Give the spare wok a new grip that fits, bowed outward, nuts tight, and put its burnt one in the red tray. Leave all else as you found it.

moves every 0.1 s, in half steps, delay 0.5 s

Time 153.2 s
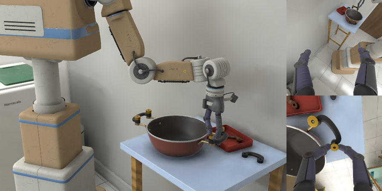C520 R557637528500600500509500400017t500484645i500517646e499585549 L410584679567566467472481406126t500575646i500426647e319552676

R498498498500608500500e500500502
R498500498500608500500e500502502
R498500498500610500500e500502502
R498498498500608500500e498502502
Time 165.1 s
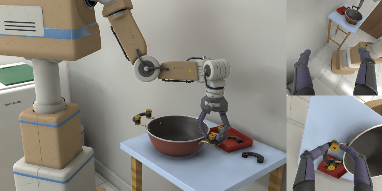C520 R557638528500600500405500531031t500476646i500524646e500584547 L410584678567566467472481406126t500575646i500426647e319552676

R498498498500390500500
R498496498500388498500
R498496500502390498500
R496498500502392500500
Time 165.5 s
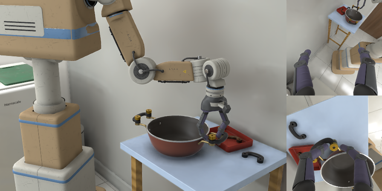C520 R557638528500600500413500451031t500476646i500524646e498586550 L410584678567566467472481406126t500575646i500426647e319552676

R498498498500390500500
R498498498500390500500
R498496498500390500500
R498496498500390500500
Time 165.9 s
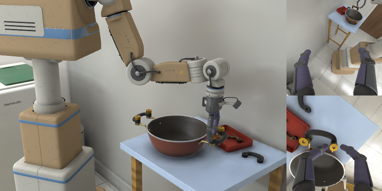C520 R557638528500600500477500403031t500476646i500524646e496587553 L410584678567566467472481406126t500575646i500426647e320552676

R498498498500390500500
R498498498502392500500
R498496500502392500500
R498496500500390500500
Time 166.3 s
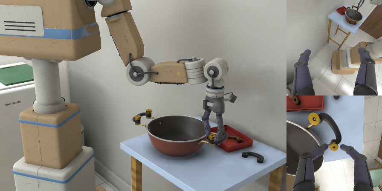C520 R557638528500600500555500417031t500476646i500524646e496587555 L410584678567566467472481406126t500575646i500426647e320552676

R498498498500390500500
R498498498500390500500e519494506
R498496498500392500500
R498496498500390500500
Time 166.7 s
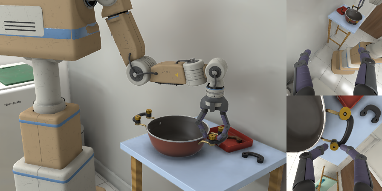C520 R557638528500600500599500484031t500476646i500524646e497587557 L410584678567566467472481406126t500575646i500426647e319552676

R498496498502390500500
R498496498500392500500
R498498500500390500500
R498498500500388500500
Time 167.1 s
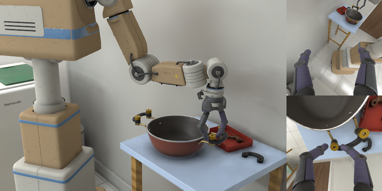C520 R557638528500600500579500562031t500476646i500524646e500586558 L410584678567566467472481406126t500575646i500426647e319552676

R498496498500388500500
R498496498500392500500e508494497
R498496498500392500500e500498500
R496498498500396500500e498500500
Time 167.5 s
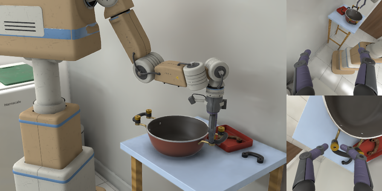C520 R557638528500600500510500600031t500476646i500524646e504584557 L410584678567566467472481406126t500575646i500426647e319552676

R496498500500418500500
R498496500500444500500e500500502
R498496498500468500500
R498498498500484500500
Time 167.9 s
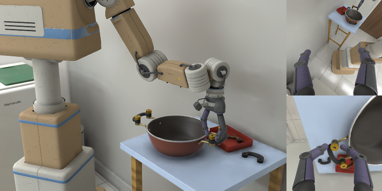C520 R558638528500600500433500574031t500476646i500524646e506583557 L410584678567566467472481406126t500575646i500426647e319552676

R498498498500492500500
R498496498
hold
hold
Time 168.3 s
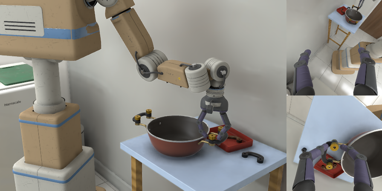C520 R557638528500600500407500537031t500476646i500524646e506583557 L410584678567566467472481406126t500575646i500426647e319552676

hold
R498496500t500505500i500495500
hold
hold
R496496500500502500500t500505500i500495500
